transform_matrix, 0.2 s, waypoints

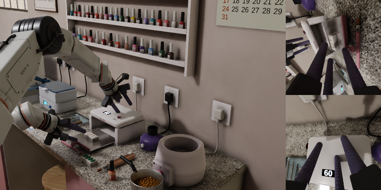R 896 -229 923, 62 -14 -77, 19 -93 32, 60. L 688 -121 863, 75 -39 -53, -47 25 -85, 47. Camera -312 -738 1410, 90 31 -32, 33 -95 1
right matrix: 0.765 0.187 0.617 0.896 0.340 -0.930 -0.139 -0.229 0.547 0.316 -0.775 0.923; gripper: 0.060
left matrix: -0.466 -0.470 0.750 0.688 -0.885 0.249 -0.394 -0.121 -0.001 -0.847 -0.531 0.863; gripper: 0.047

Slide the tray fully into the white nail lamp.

right matrix: 0.774 0.196 0.603 0.896 0.339 -0.931 -0.132 -0.229 0.535 0.307 -0.787 0.903
left matrix: -0.466 -0.473 0.748 0.677 -0.885 0.249 -0.393 -0.115 -0.001 -0.845 -0.534 0.838; gripper: 0.036
